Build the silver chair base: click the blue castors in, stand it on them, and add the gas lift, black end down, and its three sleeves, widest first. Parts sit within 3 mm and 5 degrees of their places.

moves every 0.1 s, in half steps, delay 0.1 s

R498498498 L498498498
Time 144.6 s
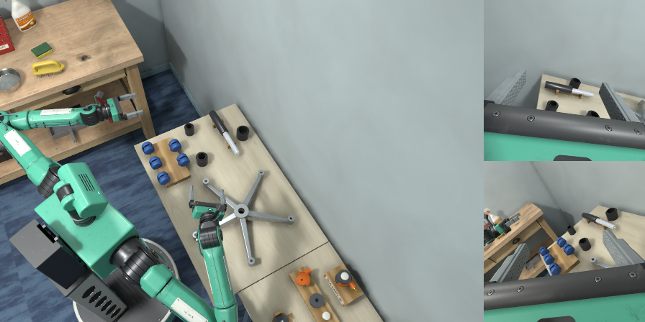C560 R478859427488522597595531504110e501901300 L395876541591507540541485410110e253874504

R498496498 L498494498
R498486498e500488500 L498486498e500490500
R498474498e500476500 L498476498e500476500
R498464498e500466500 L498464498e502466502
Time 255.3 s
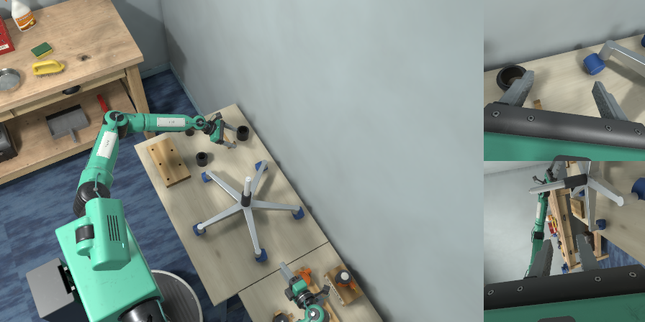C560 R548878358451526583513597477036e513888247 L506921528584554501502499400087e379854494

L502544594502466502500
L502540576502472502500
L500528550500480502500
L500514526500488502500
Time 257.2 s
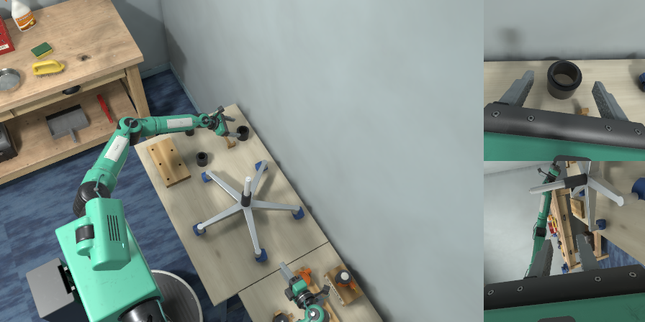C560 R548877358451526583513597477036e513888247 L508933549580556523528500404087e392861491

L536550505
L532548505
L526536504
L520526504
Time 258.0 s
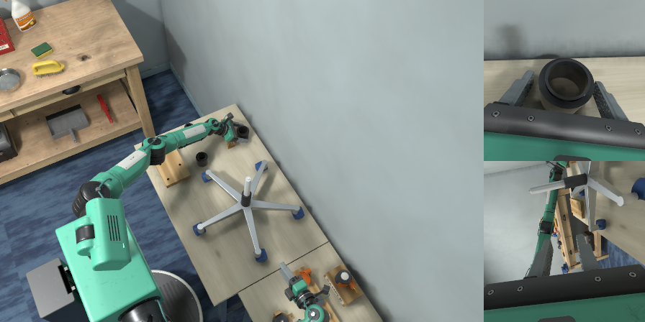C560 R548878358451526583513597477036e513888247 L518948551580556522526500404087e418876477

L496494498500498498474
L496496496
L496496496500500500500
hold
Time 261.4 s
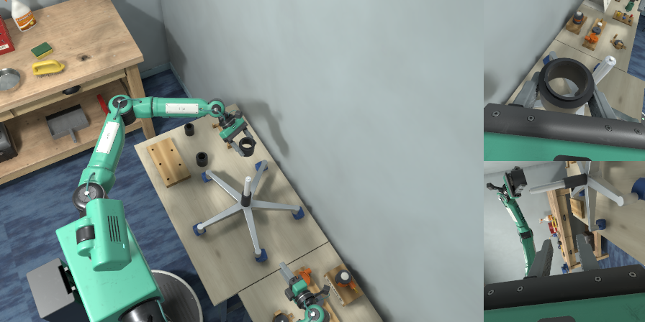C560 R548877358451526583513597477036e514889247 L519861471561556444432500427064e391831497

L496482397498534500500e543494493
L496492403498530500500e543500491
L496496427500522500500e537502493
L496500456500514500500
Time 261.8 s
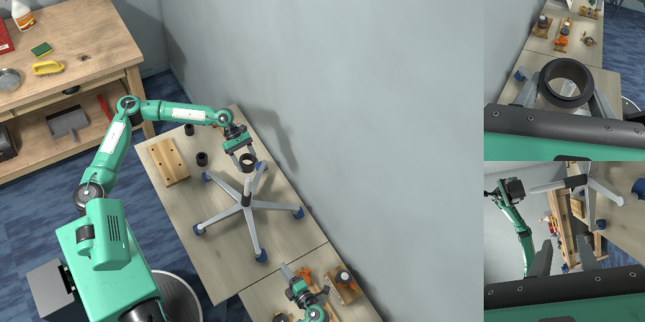C560 R549878358451526583513597477036e513888247 L519858449545556431416500445064e399830495

L496500480
hold
hold
hold
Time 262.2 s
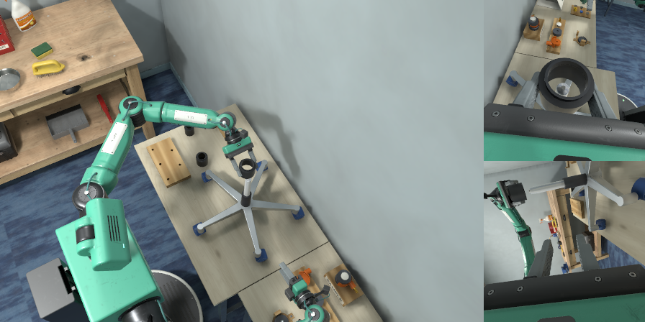C560 R548878358451526583513597477036e513888247 L519858445542556429414500449064e402830495

hold
hold
L498500500
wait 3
L501502488
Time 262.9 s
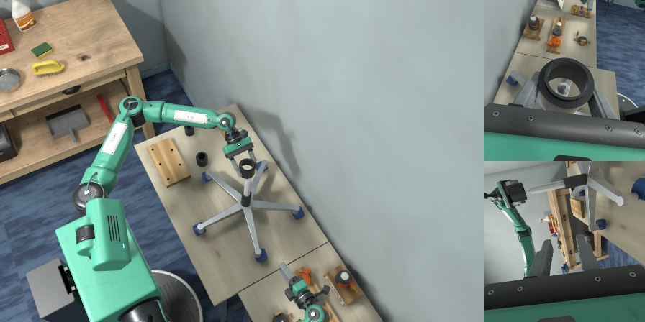C560 R548878358451526583513597477036e513888247 L519859446542556429414500449064e402831495

L506508476
L508524475500500498500
L506540480
L501550490
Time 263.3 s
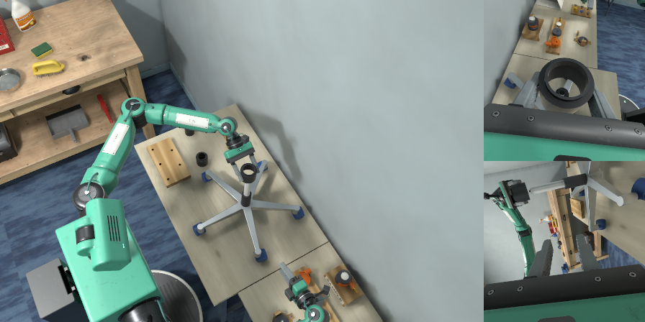C560 R548878358451526583513597477036e513888247 L520863441543556429414500449064e404832494

L498554498
L498554500
L496556500
L496562500e510528495
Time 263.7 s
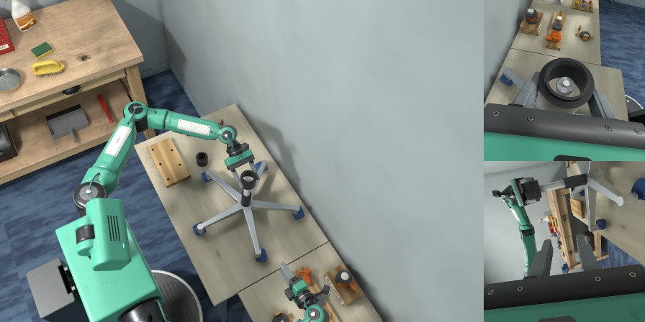C560 R548878358451526583513597477036e513888247 L521875441543556429414501449064e404838494

L498568500e508526495
L498574500
L498576500
L498576500
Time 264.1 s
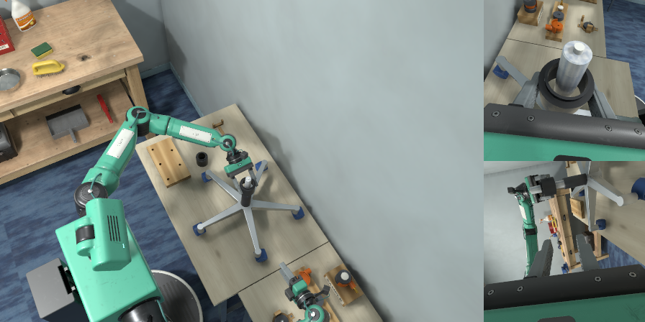C560 R548878358451526583513597477036e513888247 L520891441543556429414500449064e405844493

L498572500
L498556500
L498538500
L498518500
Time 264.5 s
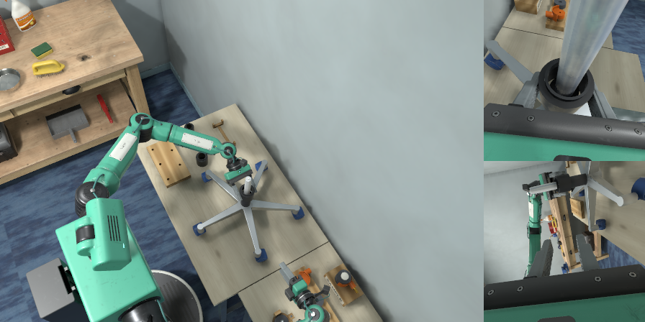C560 R548878358451526583513597477036e513888247 L521906441543556429414500449064e406852491

hold
hold
L496504498
L496512498502500502500
L496518498
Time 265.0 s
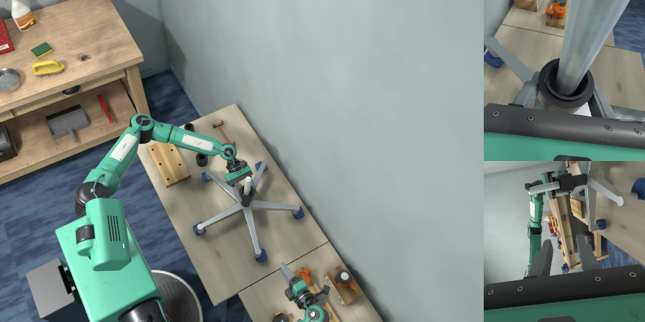C560 R548878358451526583513597477036e513888247 L520908441543556429414501449064e406854490

L498520500
L498526500
L498530500
L496536500e511514493
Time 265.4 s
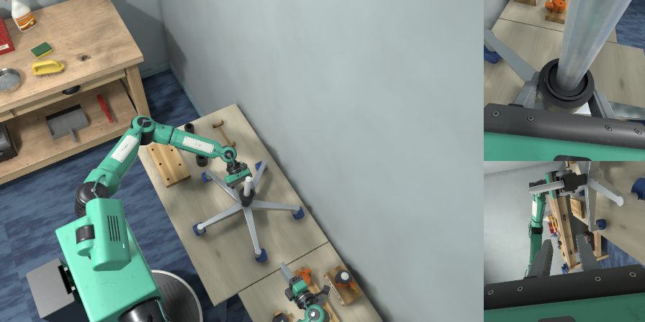C560 R548878358451526583513597477036e513888247 L520913441542557429414500449064e407856490

L496540500
L498532500
L498524500
L498516500
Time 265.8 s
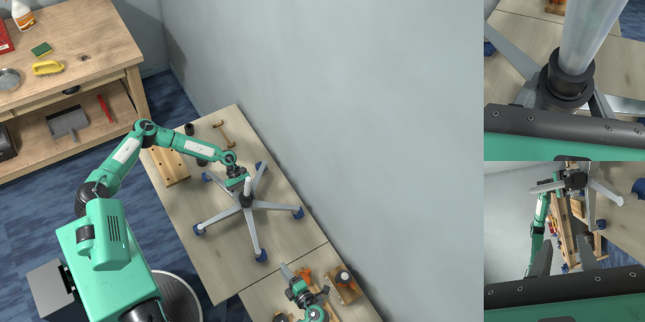C560 R549878358451526583513597477036e513888247 L520921441542557429414500449064e408860488

L498510500
L498508500
hold
hold
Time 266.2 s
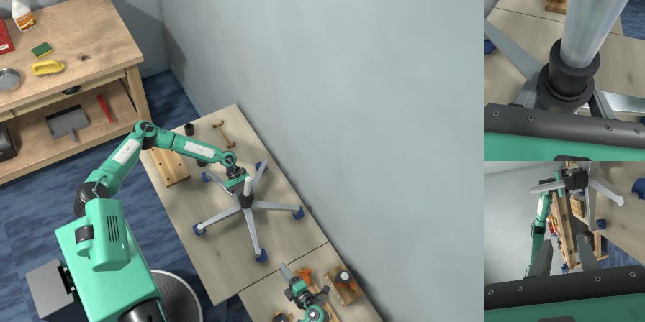C560 R548877358451526583513597478036e513888247 L520923441543556429414500449064e409861488

hold
L498498500500500500500
hold
hold
hold
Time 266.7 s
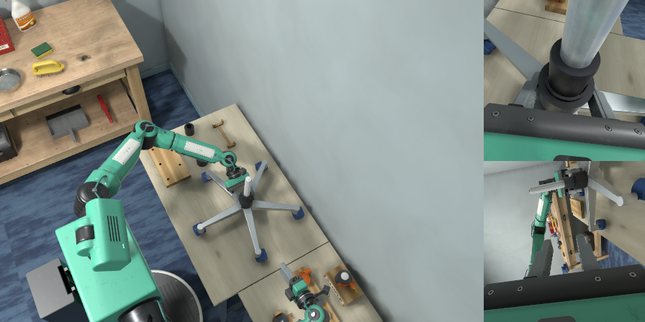C560 R549878358451526583513597477036e513888247 L520923441543556429414500449064e408861488

hold
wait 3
L498498500500500500520
hold
hold
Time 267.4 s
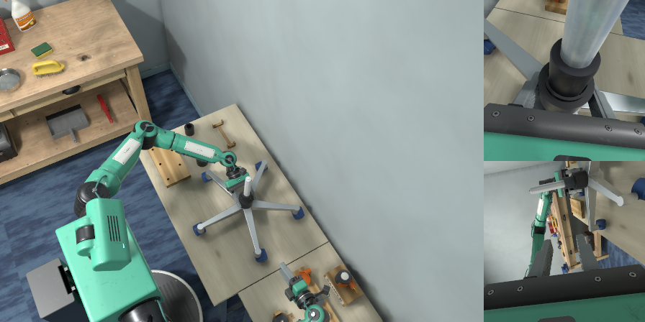C560 R548878358451526583513597478036e513888247 L520923441543556429414500449075e408861488

hold
hold
L493498507
L484498519502500500500
L473492542
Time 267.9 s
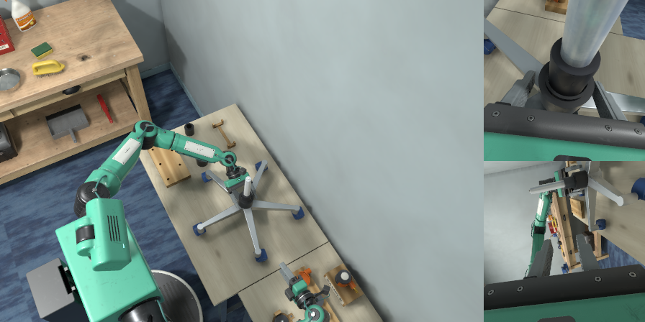C560 R549878358451526583513597478036e513888247 L520923441542556429414500449084e408861488

L459480567500500500497
L447472580
L441470584500498500500
L437472583500494500500
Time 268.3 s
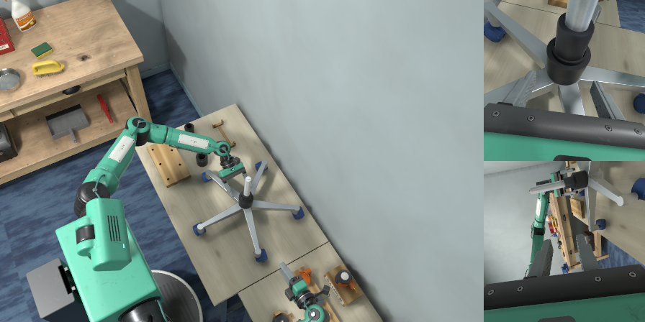C560 R548878358451526583513597478036e513888247 L512919455543557430414500449081e399858491

L435476581500492500500e439478513
L431482581500490500500e441478511
L429492581500490500500e441484507
L429500579498490500500e446490504
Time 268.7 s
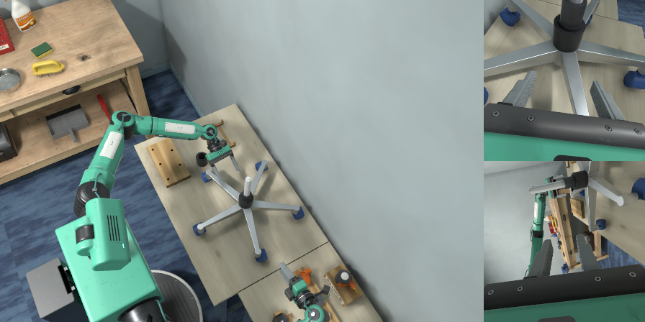C560 R548877358451526583513597477036e513888247 L498914473547557432418501443081e384853494

L429508579498490500500
L428516576500490500500
L428524574500490500500
L428530572500492500500
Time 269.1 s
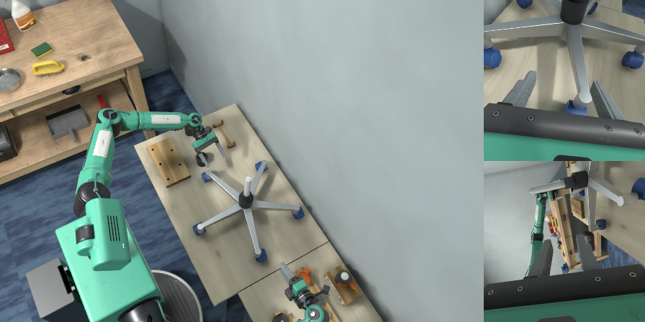C560 R548877358451526583513597477036e514888247 L482916491552556436422500437081e372851494

L430536571500492500500
L436542567500490500500
L441546561500490500500e496512496
L452540548500492500500
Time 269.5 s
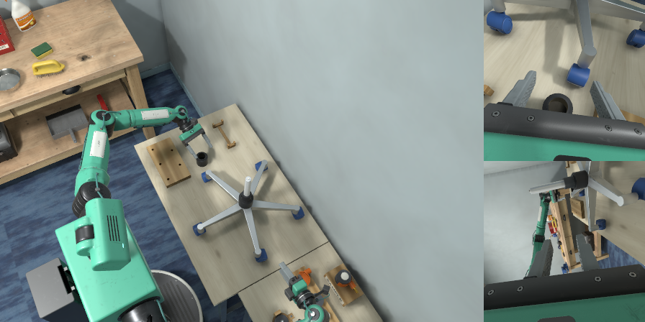C560 R548877358451526583513597477036e514888247 L467925507557556439427500432081e365853493

L467528531
L483514517500498500500
hold
L498498498
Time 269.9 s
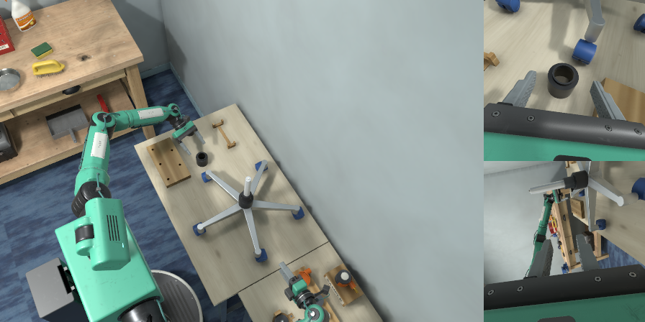C560 R548878358451526583513597477036e513888247 L459932515559556441430500429081e365855493

hold
hold
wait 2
L500496496
hold
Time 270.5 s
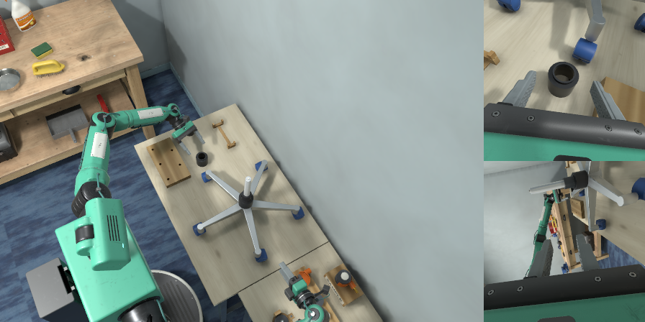C560 R548878358451526583513597477036e513888247 L459932515559556442430500429081e365855493

hold
L500500498
L505510492
L511524487
L518540479502498500500
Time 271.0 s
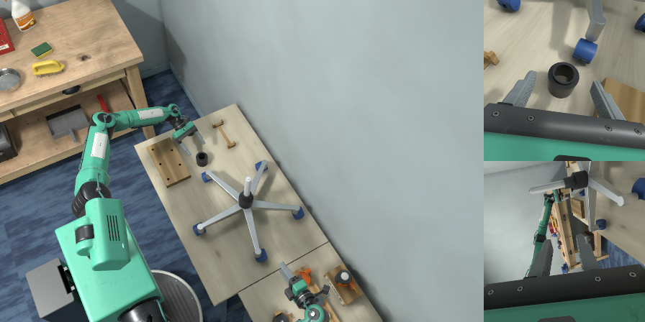C560 R548877358451526583513597477036e513888247 L459933515559556442430500429081e366856493

L522552472
L520548474
L518538479
L516528481
